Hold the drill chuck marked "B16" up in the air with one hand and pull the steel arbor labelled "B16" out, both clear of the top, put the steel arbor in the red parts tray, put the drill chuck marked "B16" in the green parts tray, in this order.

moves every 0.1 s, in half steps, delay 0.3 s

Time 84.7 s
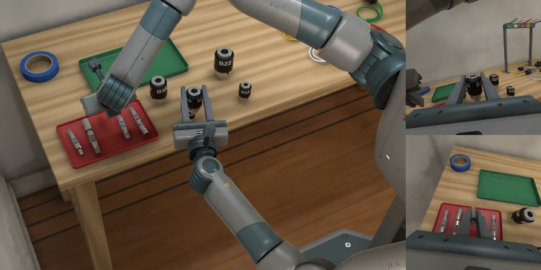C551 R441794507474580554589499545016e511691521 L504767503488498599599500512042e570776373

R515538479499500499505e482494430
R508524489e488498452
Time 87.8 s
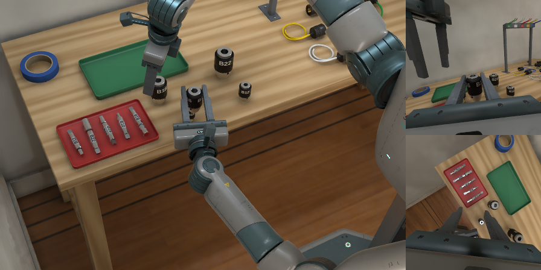C551 R478758499483598513524492597066e543674556 L504767503488498599599500512042e570776374

R578526495494472483500
R548530497496480487503
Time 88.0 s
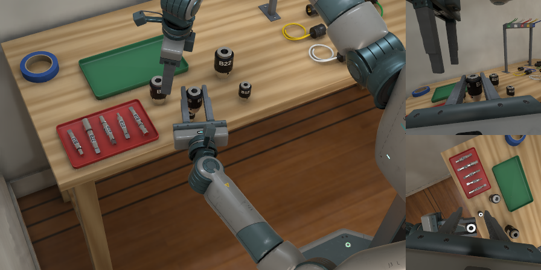C551 R490756499489599507509494599066e547679563 L504767503488498599599500512042e570776373

R524524498
hold
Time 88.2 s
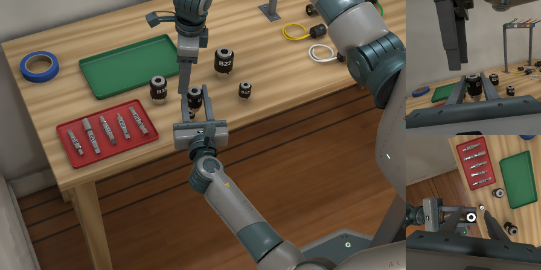C551 R499757498494600503498497600066e550685567 L504767503488498599599500512042e570776373

R506502500500498497500
hold
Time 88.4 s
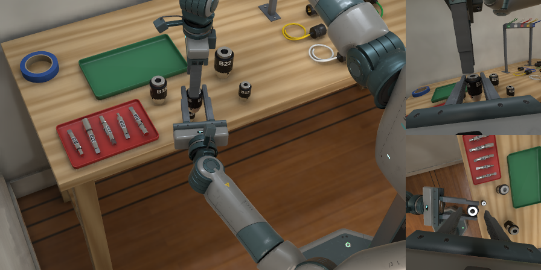C551 R504759498498600501490499600069e550689569 L504767503488498599599500512042e570776373

hold
hold
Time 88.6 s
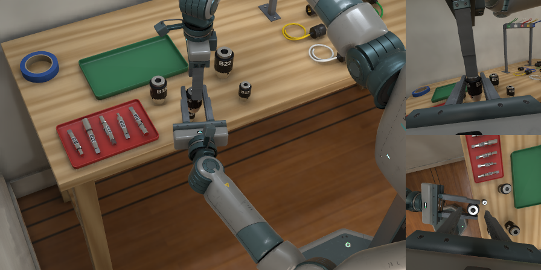C551 R505761498499600500489500599069e550690570 L504767503488498599599500512042e570776373

hold
R504498499
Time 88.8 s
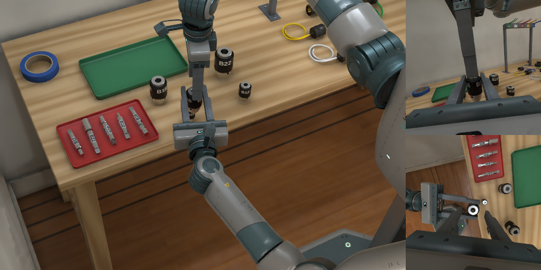C551 R505761498500600500488500599069e550690569 L504767503488498599599500512042e570776373

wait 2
R503510500500500500497
R501524499500500500495
R501550499
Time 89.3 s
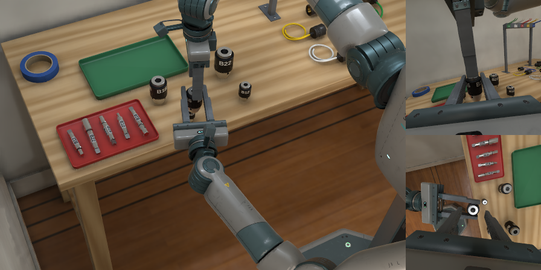C551 R505761498500600500488500599069e550690569 L504767503488498599599500512042e570776373

R503568497
R503566497
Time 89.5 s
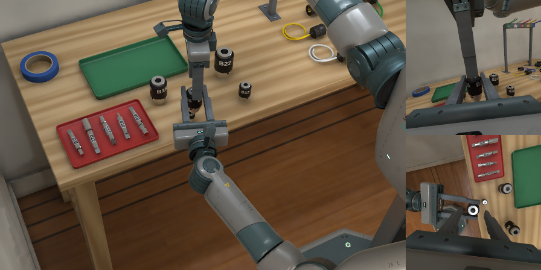C551 R505762498500600500488500599064e550690569 L504767503488498599599500512042e570776373

R504552499
R503528500
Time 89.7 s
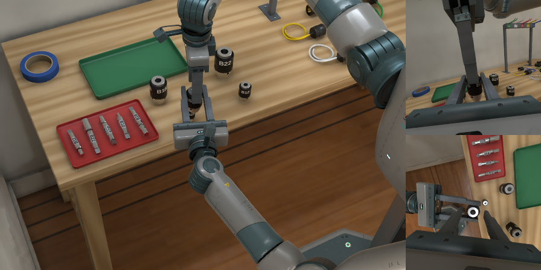C551 R504766498500600501488500599064e549691569 L504767503488498599599500512042e570776373

R503512500499500501497
R503502497499500501497
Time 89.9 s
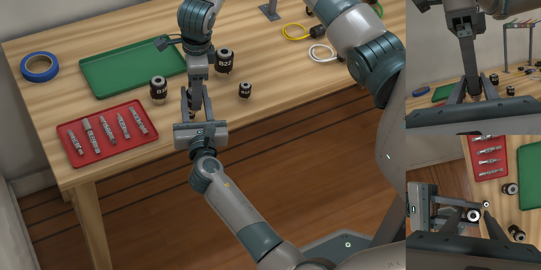C551 R504772498501600501488500599064e548693569 L504767503488498599599500512042e570776373

hold
hold
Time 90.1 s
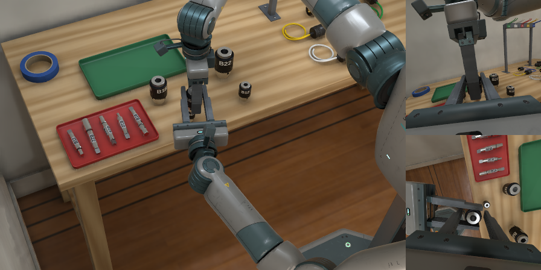C551 R504775498501600501488499599064e548695569 L504767503488498599599500512042e570776373

R503496500501500501460
R503496500501500501460
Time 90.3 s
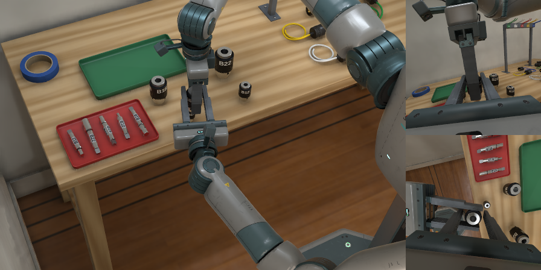C551 R504775498500600500488500599061e548696570 L504767503488498599599500512042e570776373

R504496499500500500490
R504496499500500500490
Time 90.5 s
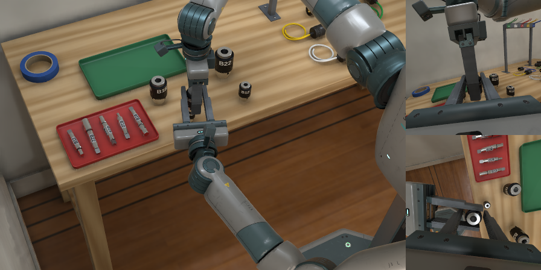C551 R504775498500600500488500599046e548695570 L504767503488498599599500512042e570776373

R504496499500500500490
hold
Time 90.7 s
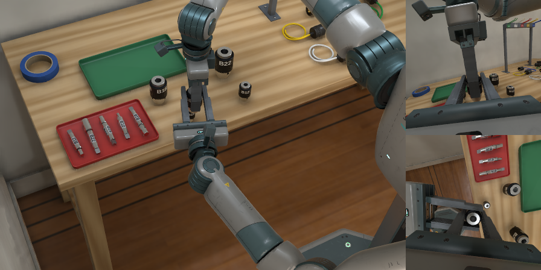C551 R504775498500600501488499599043e548695569 L504767503488498599599500512042e570776373

hold
hold
hold
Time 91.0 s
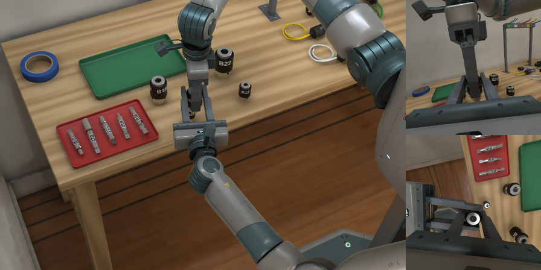C551 R504775498500600501488499599043e548695569 L504767503488498599599500512042e570776373

L503496500501500501528
hold
hold
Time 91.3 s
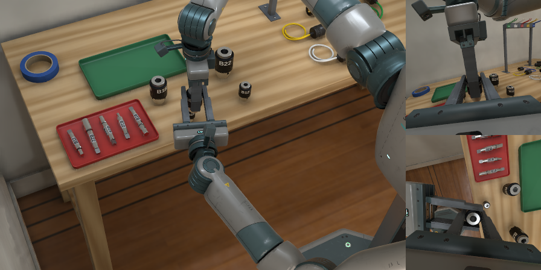C551 R504775498500600501488499599043e548695569 L504767503488498599599500512042e570776373

hold
R502492507500502500500 L504498493
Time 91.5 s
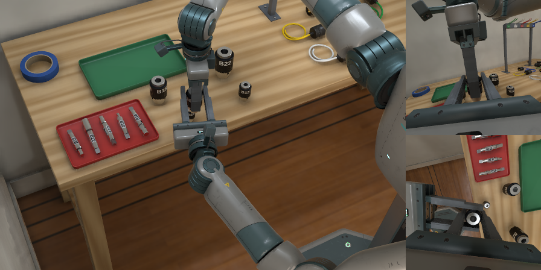C551 R505775498500600501488499599043e548695569 L504766503488498599599500512060e570776373

R500492520500504500500 L505498483
R498490537500508500500 L505498472
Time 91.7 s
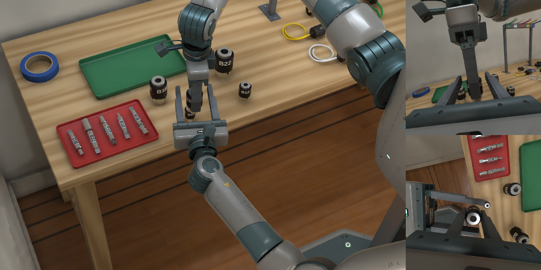C551 R505776498500600501488499599043e548695569 L504766503488498599599500512070e570776374

R495488551500510500500e523598534 L507498465
R491488558500512500500 L509498462500500500500
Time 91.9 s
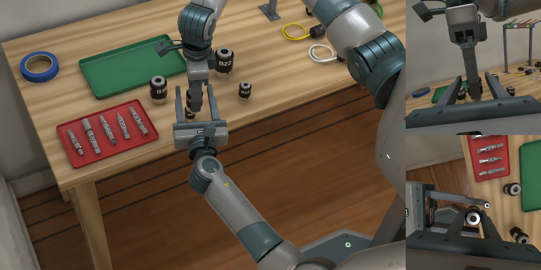C551 R504775498500600501488499599043e548695570 L504766503488498599599500512070e570776374

R488488564500512500500e513676518 L508500457
R476490580501516501500e511656506 L508500449
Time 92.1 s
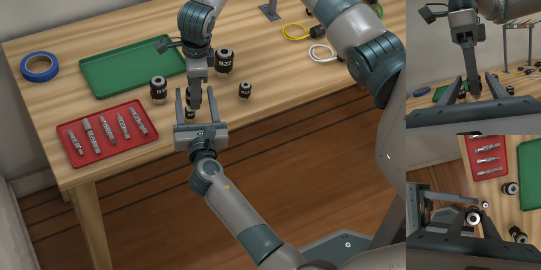C551 R504775501500600500490500600043e549699572 L504766501488498599599500512070e570776372

R462490599503522500500e520610505 L509498439
R443490612503526500500e521550507 L509496442
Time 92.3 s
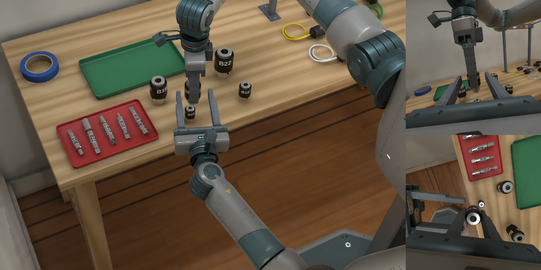C551 R503774505500600500493500600043e552710575 L504766498488498599599500512070e571777369

R429488615503528500500e510506504 L509496453
R418490613503528500500e500478503 L508498472
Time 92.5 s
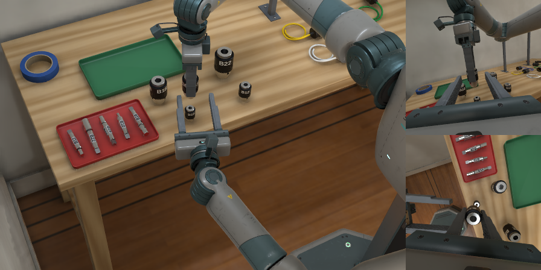C551 R501774511500600499497501600043e552726576 L505767494488498599599500512070e571778365

R412492610503530500500e493454502
R411492609501528501500e489432500
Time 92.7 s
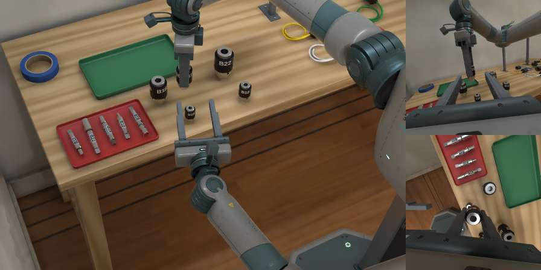C551 R498774517500600499502501600043e554733576 L505767490488498599599500512070e573778360

R409492607503528503500
R409496607503528503500
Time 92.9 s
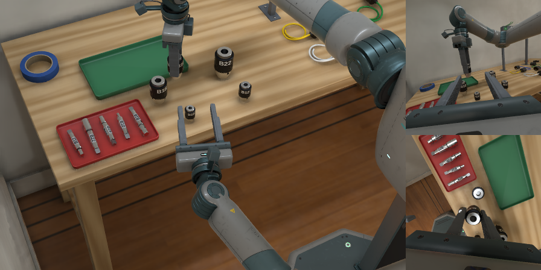C551 R491773527501600499510501599043e554733576 L506767486488498599599500512070e573778358

R411502606503528503500
R416524597503524503500
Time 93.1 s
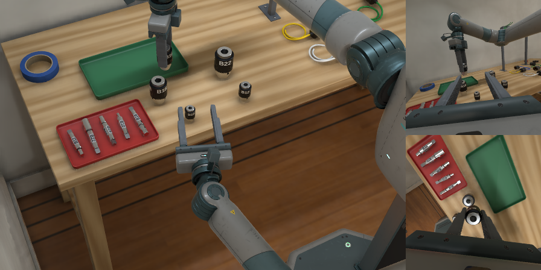C551 R484773535501600499518500598043e554728576 L506767486488498599599500512070e573778358

R426552584504518504500
R447584560
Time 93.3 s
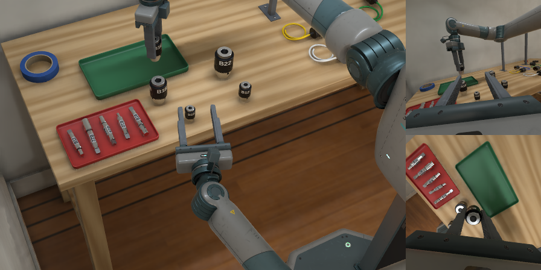C551 R474774546502600499528500596043e552720576 L506767486488498599599500512070e573778358

R471606536
R487606516
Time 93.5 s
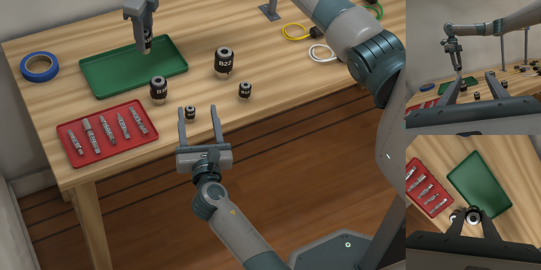C551 R469775552502600499533500594043e549709573 L506767485488498599599500512070e573778358

R499594504
R503568500500500503500
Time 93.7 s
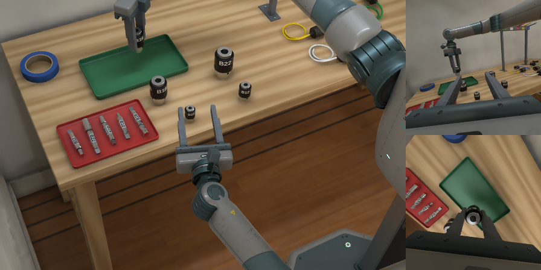C551 R461782560502600500539500592043e545704570 L506767485488498599599500512070e573778358

R503544497
R504520499
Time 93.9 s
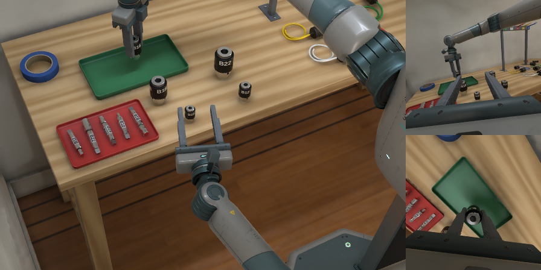C551 R460793562501600500539499592043e543705568 L506767485488498599599500512070e573778358

R504506499
hold
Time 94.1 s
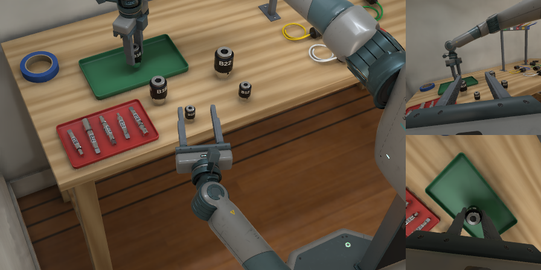C551 R459800562501600501539499592043e541706567 L506767485488498599599500512070e573778358

hold
hold
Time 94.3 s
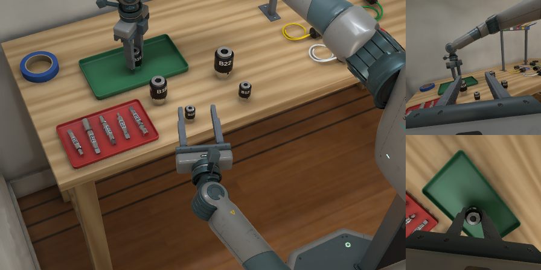C551 R459802562500600500539500592043e540707567 L506767485488498599599500512070e573778358

hold
hold
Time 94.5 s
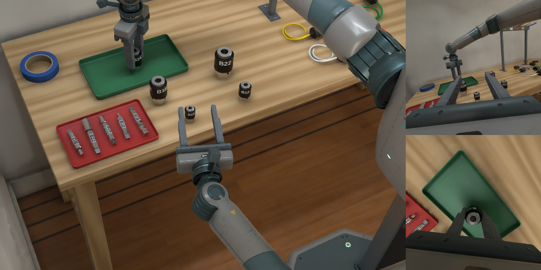C551 R459802562500600500539500592043e540707567 L506767485488498599599500512070e573778358

L500498500
hold
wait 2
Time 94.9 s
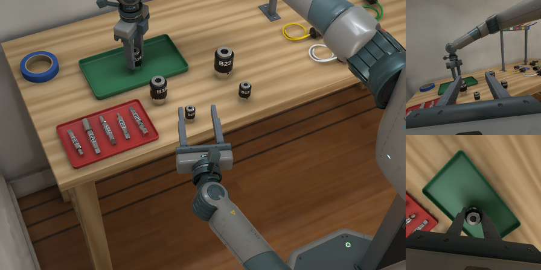C551 R459802562500600500539500592043e540707566 L506767485488498599599500512070e573778358

R504506499500500500526
hold
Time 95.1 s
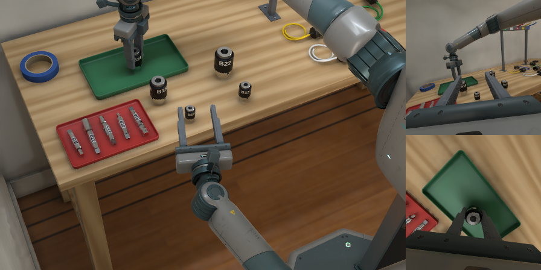C551 R459802562500600500539500592043e540707566 L506767485488498599599500512070e573778358

hold
hold
R506494500 L504498499
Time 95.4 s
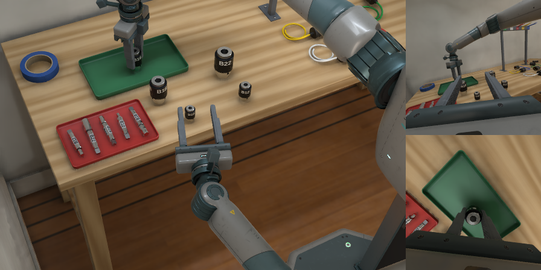C551 R459802562500600500539500592045e540707566 L506767485488498599599500512070e573778358

R506486500
R506474500
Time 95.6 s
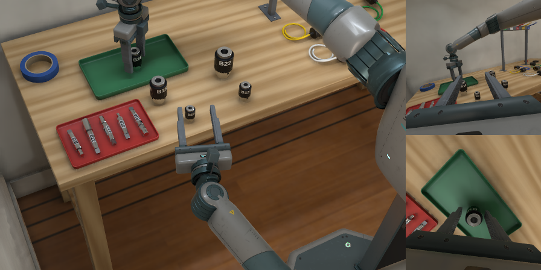C551 R459804562500600500539500592069e540707566 L505767485488498599599500512070e573778358

R504450499
R504426499
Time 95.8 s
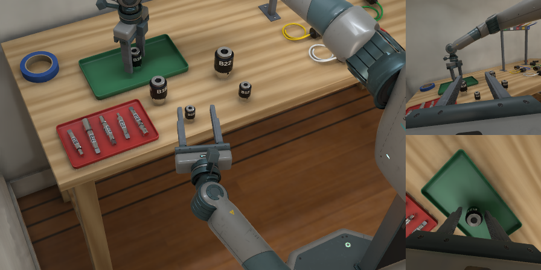C551 R459803562500600500539500592069e540707566 L506767485488498599599500512070e573778358

R504402499
R504388499
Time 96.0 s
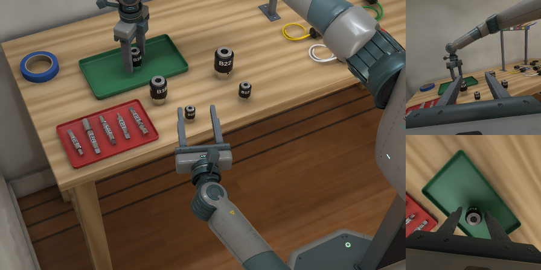C551 R459802562500600500539500592069e540707567 L506767485488498599599500512070e573778358

R506386500
R506394500
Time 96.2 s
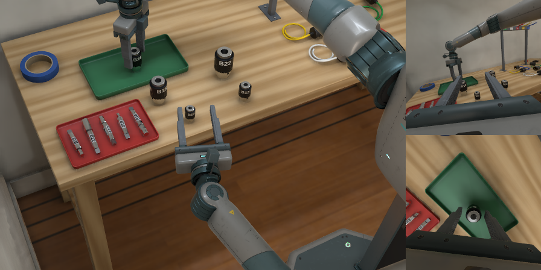C551 R459797562500600500539500592069e542706567 L506767485488498599599500512070e573779358

R507416498
R504440499
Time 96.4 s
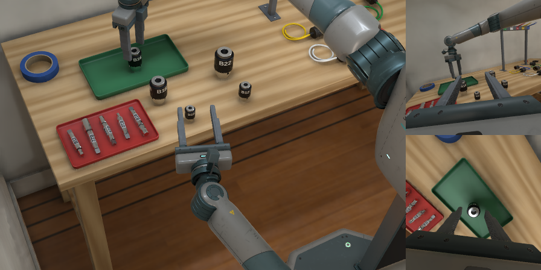C551 R459789562500600500539500592069e543704568 L506767485488498599599500512070e573779358

R504466499
hold
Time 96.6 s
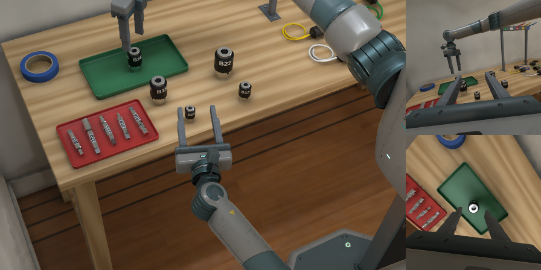C551 R459780562500600500539500592069e544702569 L506767485488498599599500512070e573779358

R504492499
hold
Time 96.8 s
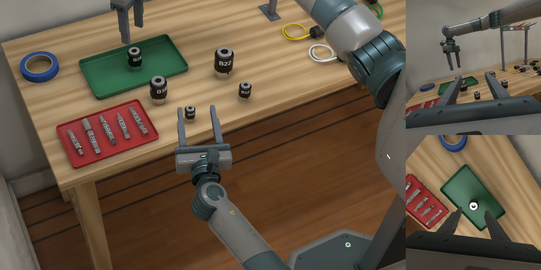C551 R459774562500600500539500592069e545700568 L506767485488498599599500512070e573779358

hold
hold
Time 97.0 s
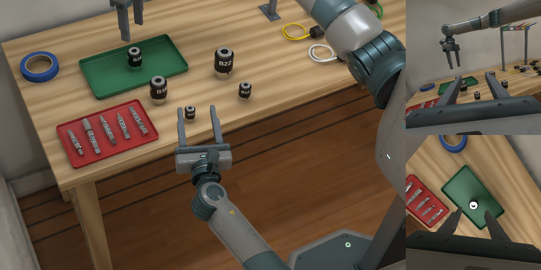C551 R459772562500600500539500592069e545699568 L506767485488498599599500512070e573779358

hold
hold
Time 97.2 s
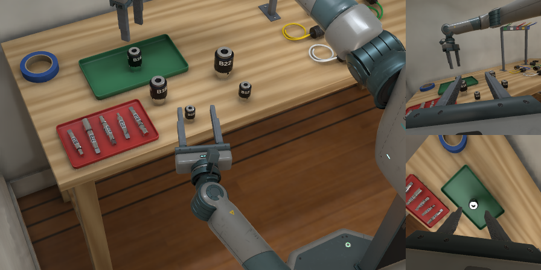C551 R459772562500600500539500592069e545699568 L506767485488498599599500512070e573779358

hold
hold
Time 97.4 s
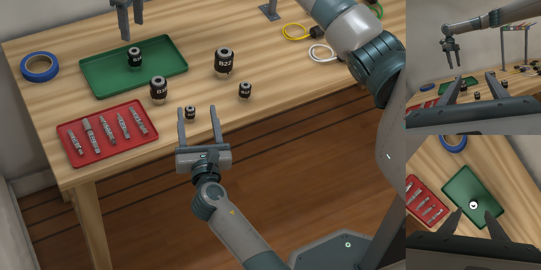C551 R459772562500600500539500592069e545699568 L506767485488498599599500512070e573779358

hold
hold
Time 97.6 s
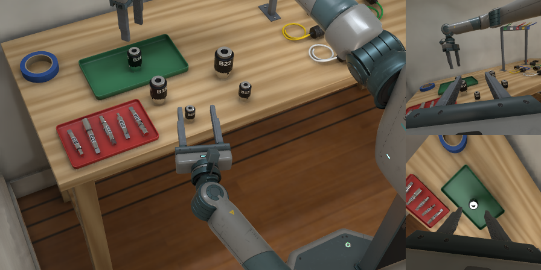C551 R459772562500600500539500592069e545699568 L506767485488498599599500512070e573779358

hold
hold
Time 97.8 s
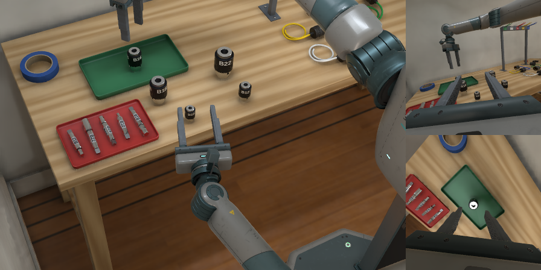C551 R459772562500600500539500592069e545699568 L506767485488498599599500512070e573779358

done
